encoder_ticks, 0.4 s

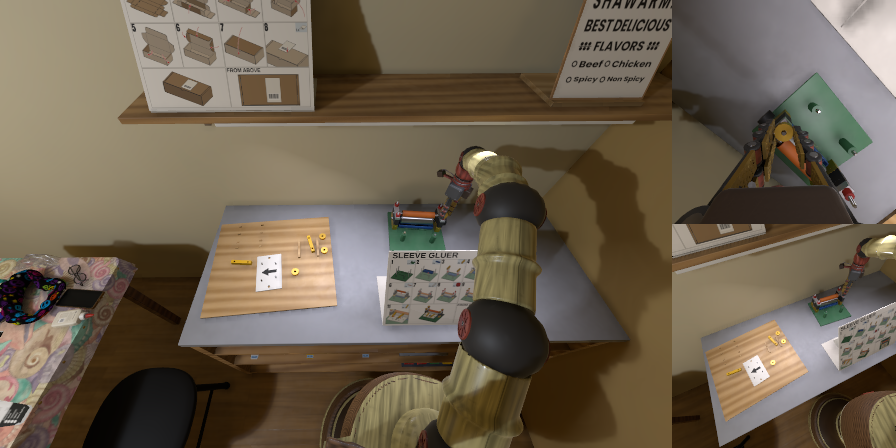R joints 6 50 16 52 0 61 115, 815 -86 136, 1 0 -100, -85 52 -1, 27. Torso joints 268. Base. Camera 58 207 932, 60 14 -79, 22 -98 0
2120,2614,2234,2636,2047,2743,3360,27,268,0,0,2048

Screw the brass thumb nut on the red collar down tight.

2122,2615,2235,2636,2053,2745,3366,39,268,0,0,2048
